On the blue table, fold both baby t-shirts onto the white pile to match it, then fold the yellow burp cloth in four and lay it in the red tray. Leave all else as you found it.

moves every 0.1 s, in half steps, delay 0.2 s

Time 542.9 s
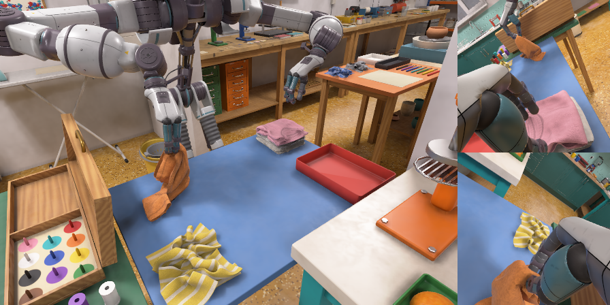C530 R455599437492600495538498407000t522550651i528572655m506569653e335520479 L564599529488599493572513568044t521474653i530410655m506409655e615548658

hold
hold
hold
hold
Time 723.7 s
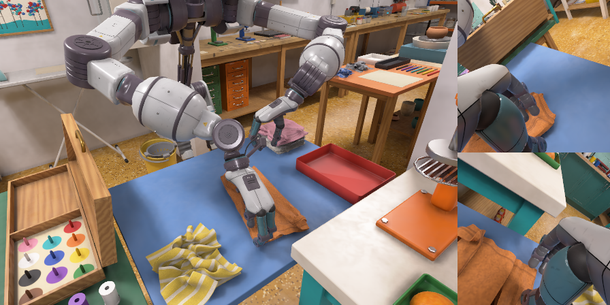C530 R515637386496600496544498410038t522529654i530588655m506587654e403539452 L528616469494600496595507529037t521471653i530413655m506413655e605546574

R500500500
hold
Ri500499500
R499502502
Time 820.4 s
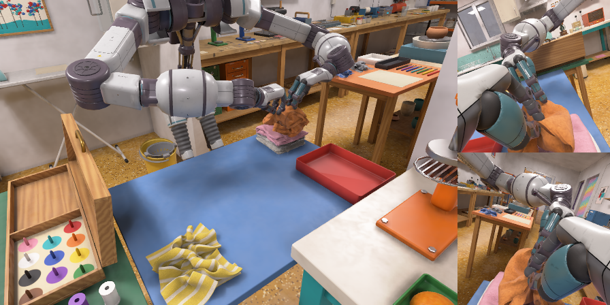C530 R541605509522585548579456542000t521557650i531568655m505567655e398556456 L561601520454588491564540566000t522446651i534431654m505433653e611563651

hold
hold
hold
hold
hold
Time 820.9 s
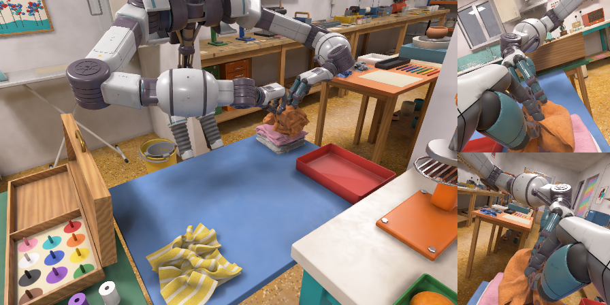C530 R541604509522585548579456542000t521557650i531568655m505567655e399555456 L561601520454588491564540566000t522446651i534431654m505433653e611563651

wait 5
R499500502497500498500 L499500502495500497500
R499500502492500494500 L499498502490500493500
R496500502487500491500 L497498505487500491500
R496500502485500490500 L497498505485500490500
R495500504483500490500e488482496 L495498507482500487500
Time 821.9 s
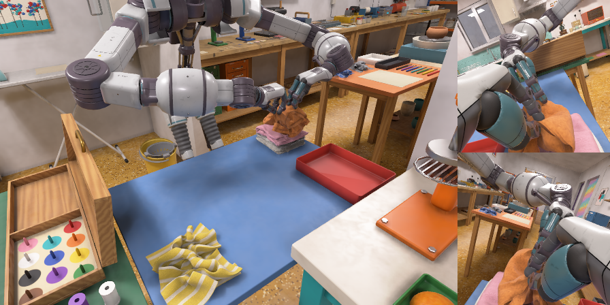C530 R541605509523586546579455543000t521557650i531568655m505567655e398555456 L561601520456589488565540565000t522446651i534431654m505433653e611563652

R497500505481500489500 L495498507482500487500
R497500505482500487500 L493502510482500487500
R494504508482500487500 L492502511481500489500
R490506510483500490500 L491504513483500490500e496484529
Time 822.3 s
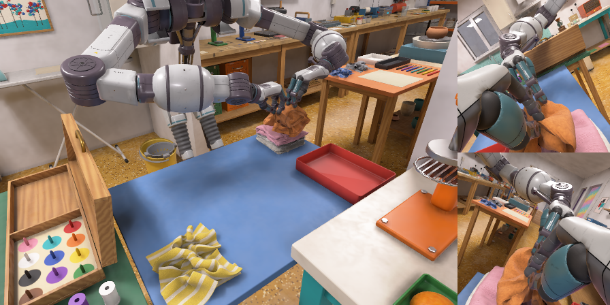C530 R540605509530589535575455549000t521557650i531568655m505567655e395552455 L560601521464591477568542560000t522446651i534431654m505433653e611561657

R489508512486500492500 L488506516487500491500
R490508515489500492500e491486499 L488510516489500492500
R491508513490500493500 L490508515492500494500
L494504508495500497500
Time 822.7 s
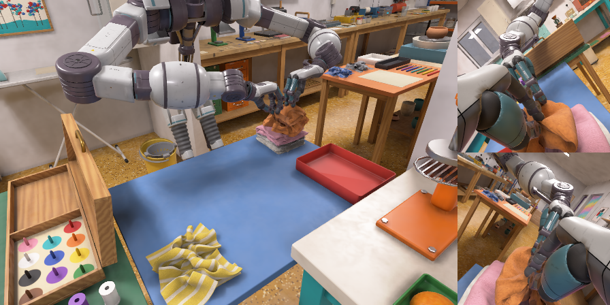C530 R539606510537590524571456554000t521557650i531568655m505567655e393550455 L559602523472590466572543555000t522446651i534431654m505433653e610558663

hold
R500500500
hold
hold
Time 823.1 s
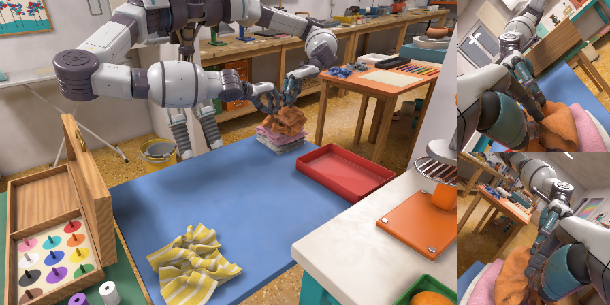C530 R538607512540589520570456556000t521557650i531568655m505567655e391549455 L557603525474589462573544553000t522446651i534431654m505433653e609557666

hold
hold
hold
R505500493502500501500 L505500493502500501500
R508498489503500502500 L509498487505500503500
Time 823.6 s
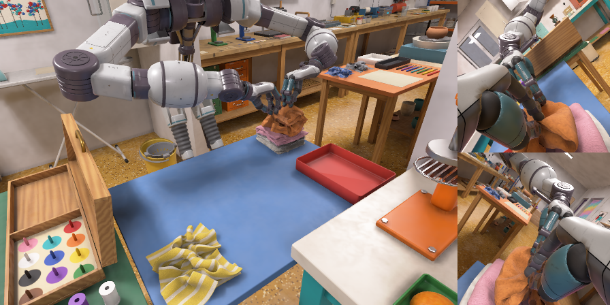C530 R538607512540589520570456556000t521557650i531568655m505567655e392549455 L557603525474589462573544553000t522446651i534431654m505433653e609557666

R510496485505500503500 L513496482507500505500
R512496484507500505500 L513498482507500505500
R512498484508500503500 L513500482507500505500
R512498484508500503500 L510498483507500505500
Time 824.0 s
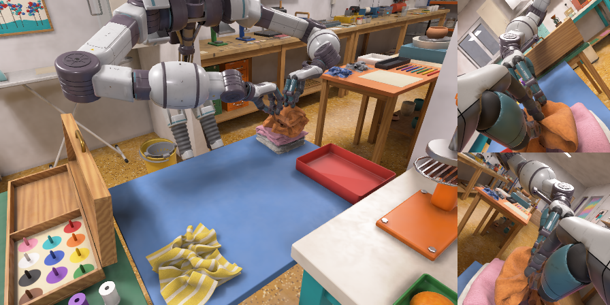C530 R539606510538590523571456555000t521557650i531568655m505567655e392550455 L559602522472590465572544554000t522446651i534431654m505433653e610559664

R510498485508500506500 L512498484508500506500
R510500485508500506500 L509500484510500507500
R510504485510500507500 L512504484511500508500
R509510487513500509500e514508500 L510508485513500509500
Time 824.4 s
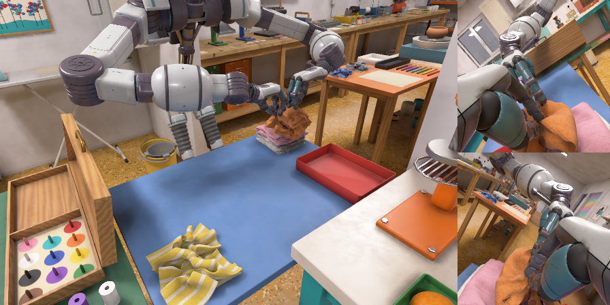C530 R542606507535589528573455552000t521557650i531568655m505567655e395553456 L561602519468590471570543557000t522446651i534431654m505433653e610561658

R506512492513500509500 L506512487513500509500
R502512497511500508500 L503514495513500506500
R495510507508500506500 L495510507
R490504515 L491504516503500502500
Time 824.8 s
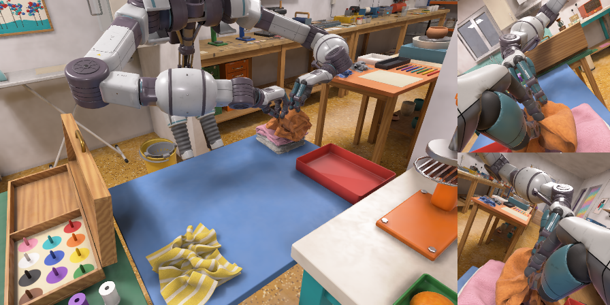C530 R543608505529588536575455548000t521557650i531568655m505567655e398555456 L563604516462590479567543560000t522446651i534431654m505433653e610564653

R485502521 L487502522
R485502521502502501500 L485502521e502486518
R486502520 L486502520
R488502516500500500500 L488502516
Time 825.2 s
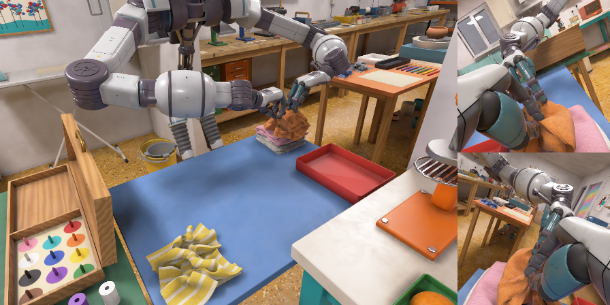C530 R541609508528588539576455547000t521557650i531568655m505567655e397556456 L561605520461590481567542561000t522446651i534431654m505433653e610564654

R490502515498498499500 L490502515
R491502516e494494498 L490502515
R492502514 L492502514498500499500
R493500510498500499500 L494500513
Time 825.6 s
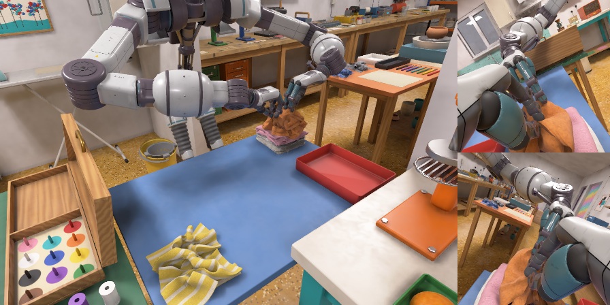C530 R538609512528588539576455547000t521557650i531568655m505567655e395556457 L558606523461590481567542561000t522446651i534431654m505433653e610562657

R495500507 L495498507
hold
hold
hold
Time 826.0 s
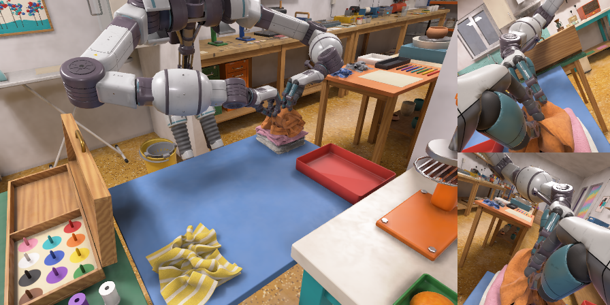C530 R537610514529588538576455547000t521557650i531568655m505567655e394555456 L557606525461590480567542561000t522446651i534431654m505433653e610561660

hold
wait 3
R499492502502500501500
R499486502 L500498500502500501500
R497482500503500502500
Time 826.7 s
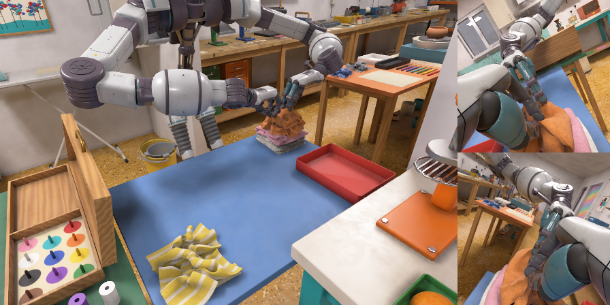C530 R537610513528588538576455547000t521557650i531568655m505567655e394555456 L557606525461590481567542561000t522446651i534431654m505433653e610561660

R497486500 L499498502503500502500
R499488502503500502500
R499492502 L500500500502500501500
R498500503 L499502502
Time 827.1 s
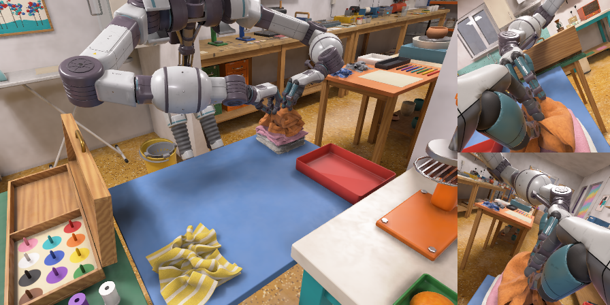C530 R537607514527588539576455546000t521557650i531568655m505567655e394553456 L557606525460590482567542562000t522446651i534431654m505433653e610561659

R497508505498502499500 L498506503498500499500
R497514505497502498500 L498510503497500498500
R497516505497500498500 L498512503495500497500
R499518502495500497500e499504502 L499512502495500497500
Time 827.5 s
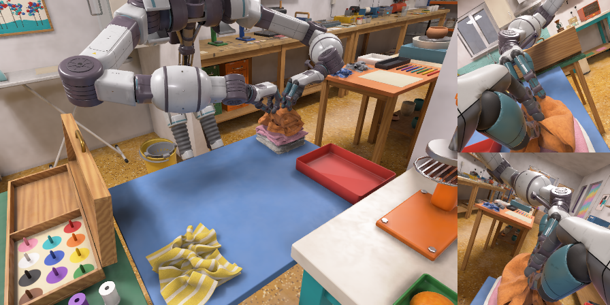C530 R536606514527588540577455546000t521557650i531568655m505567655e393553456 L557606526460590482567542562000t522446651i534431654m505433653e610561660

R501518498495500497500e502502501 L502512501495500497500
R503516495495500497500e502504501 L504512498495500497500
R503516495495500497500e500508503 L502512497495500497500
R503516495495500497500e500508503 L502510497495500497500
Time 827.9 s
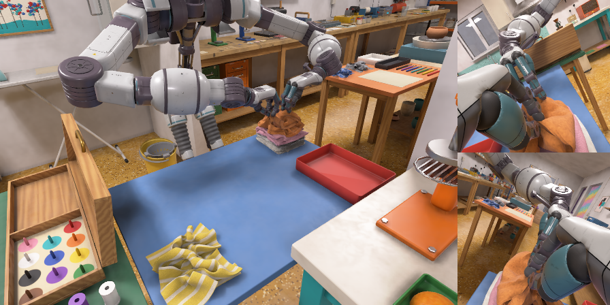C530 R536610515529588537576455547000t521557650i531568655m505567655e393554456 L557609526462590479568542560000t522446651i534431654m505433653e609561661

R505514493495500497500e502506501 L502510497495500497500
R503514495493500495500 L501512498495500497500
R503514495493500495500 L501510498493500495500
R503512495495500497500 L502508497493500495500
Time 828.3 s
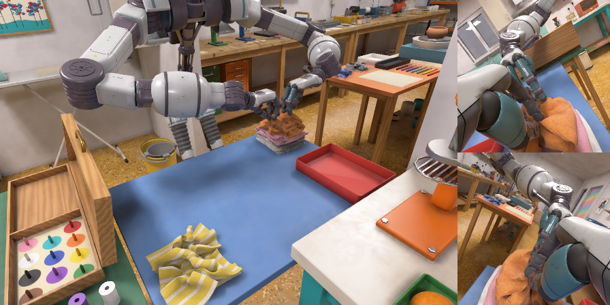C530 R537613513531589534575455549000t521557650i531568655m505567655e393556457 L557611525465590476569543559000t522446651i534431654m505433653e609562661

R502510494495500497500 L502508497495500497500
R502510494495500497500 L502508497495500497500
R503508495495500497500 L502506497
L500506497498500499500
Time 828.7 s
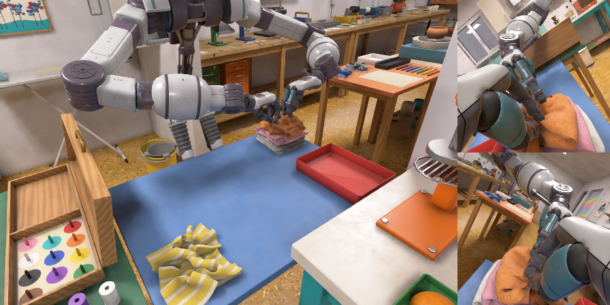C530 R538616512534589530573455551000t521557650i531568655m505567655e393557457 L558613524467590472570543557000t522446651i534431654m505433653e608563662

R501502498 L500502500
hold
L500500500
hold
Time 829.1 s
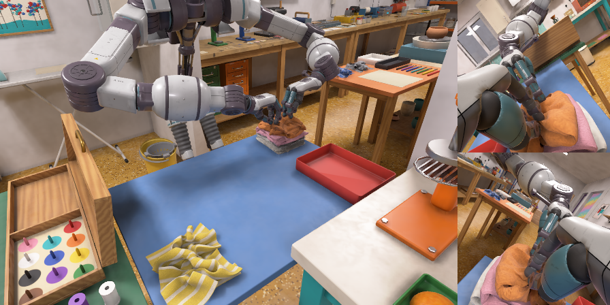C530 R538617512535589528573455552000t521557650i531568655m505567655e393558457 L558614524468590470571543556000t522446651i534431654m505433653e608564662

hold
R500502500498500503500t504523489i498479490m502490494 L502500501503500500500t504475489i495521491m501507497
R497502500495502504500t502510496i498488495m501494497 L502502504505502496500t502488495i495512495m501503499
R496502499494502505500t500494502i497500499m501502499 L502502504507502497500t500504501i496502499m501497501
R494504498494500505500t499490503i495503500m500502500 L502502504507502497500t500508502i497499500m501497501
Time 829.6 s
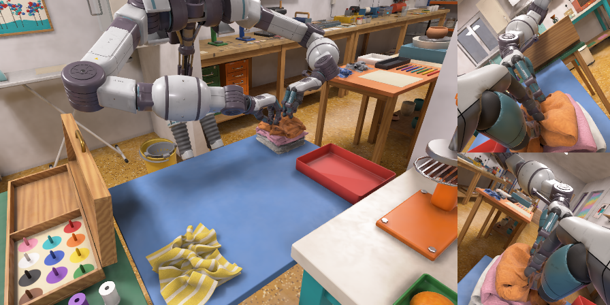C530 R538618511535590528573456552000t522557650i533567655m505567655e393557457 L558614524468590471571543556000t522446651i534431655m505433653e608564662

R497502498494500505500t500485503i498506500m501506500 L503500502507502497500t501512502i498497500m500494501
R497502498494500505500t501489502i499504500m500503500e510470490 L503500502507502497500t501509502m500497501
R497500498494500505500i500505500m500504500 L505502503507502497500t500507501i499495500m500495500
R496500499494502505500t500499500i500502500m500501500 L505502503507502497500t500501500i500498500m500499500
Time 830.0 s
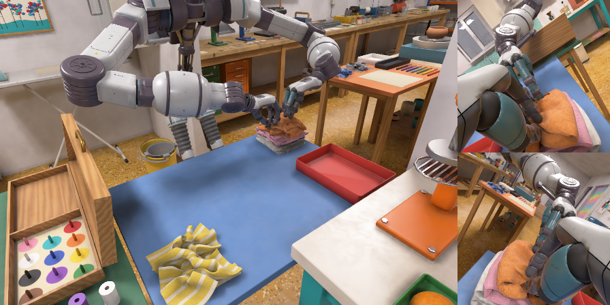C530 R537618511532592523575461553001t521548653i530570654m506570654e395553456 L559615525470592476572539557003t521453653i530430655m506430654e609563660

R496500499494502505500t500497500i500504500m500504500 L503500502505502496500t500503500i500496500m500496500
R497498498495502507500t500499500i500501500m500502500 L503498502505502493500t500501500i500499500m500499500
R495500497495500507500t500496500i500504500m500505500 L503498502505502493500t500504500i500496500m500496500
R495500497495500507500t500499500i500501500m500502500 L506498502505502493500t500501500i500499500m500499500
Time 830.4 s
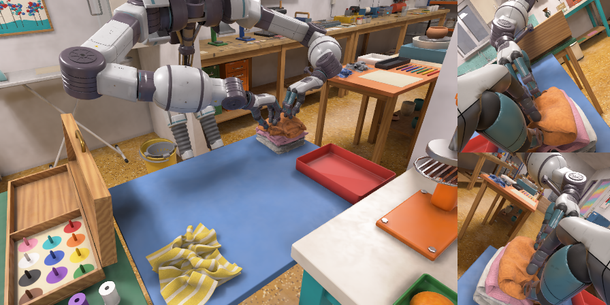C530 R536618510529594519577466554012t521542653i530574654m506574654e396546454 L560615526472594480574534558013t521459653i530425655m506426654e610562659

R496500499497502508500t500496500i500505500m500504500 L505500503505502493500t500504500i500496500m500496500
R497498498497502508500t500499500i500502500m500501500 L505500503505502493500t500501500i500499500m500499500
R497498498495502507500t500495500i500505500m500504500 L505498503505502493500t500504500i500496500m500496500
R495498497495502507500t500498500i500501500m500501500 L505498503505502493500t500501500i500499500m500499500
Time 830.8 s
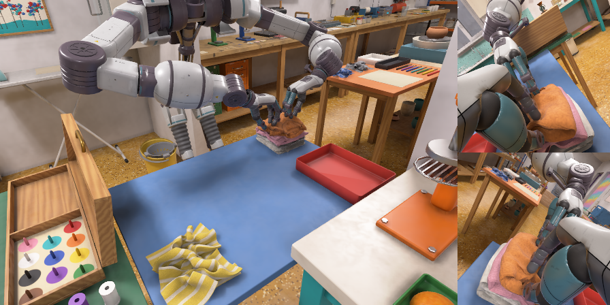C530 R535618510524596516579471555018t521539653i530577654m506578654e398542453 L561615526476596484576529558019t521462653i530422655m506423654e610561658

R494498498495502507500t500495500i500504500m500504500 L505498503503502492500t500504500i500496500m500496500
R495498497495502507500t500499500i500501500m500501500 L503498502503500495500t500501500i500499500m500499500
R495498497497500508500t500496500i500504500m500505500e510478497 L505498503503500495500t500504500i500496500m500496500e505488496
R495498497498500506500t501493500i500506500m500507500 L505498503505502493500t500506500i500494500m500494500
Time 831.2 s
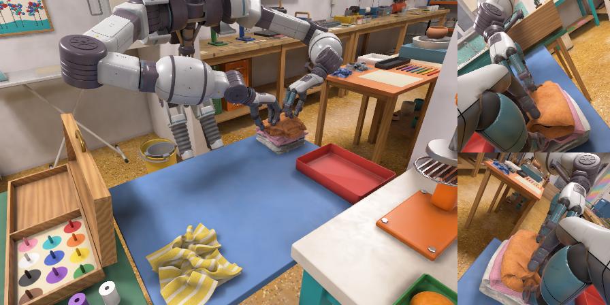C530 R534618509520597512581477554026t521535653i530581654m506581654e400538452 L562615527481597487579523557025t521465653i530419655m506419654e611560657

R498498496498502503500t501492500i500507500m500508500 Lt501508500i500492500m500492500
Rm500505500
hold
Rt500499500
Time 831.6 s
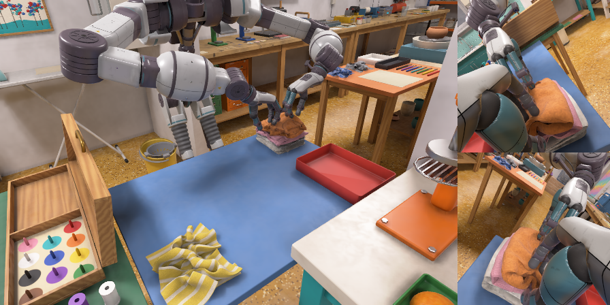C530 R533618508516598510582481554039t521528653i530588654m506588654e401535451 L563614528484598490580519557038t521471653i530413655m506413654e612559656

Lt500501500
R499498502 L500498500
R499486502 L502486501
R497472500500498500500 L503472502
R496460499 L505460503
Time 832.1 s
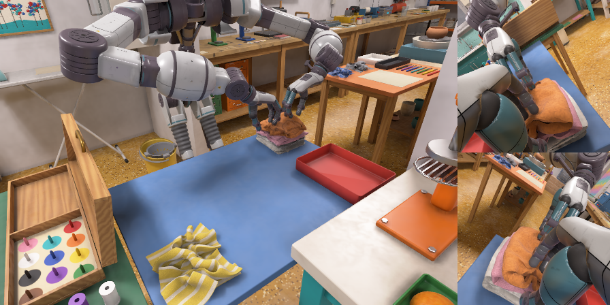C530 R532617508516598510582481554044t522525653i530590654m506590654e401535451 L563614528484598490580519557044t522474653i530410655m506410654e612559656

R495456497 L507458505
R493456493498506503500e490464498 L508458503500498500500
R489460488497512508500e492454497 L509458501501494498500
R485458480496514509500e490452500 L510460500502492497500
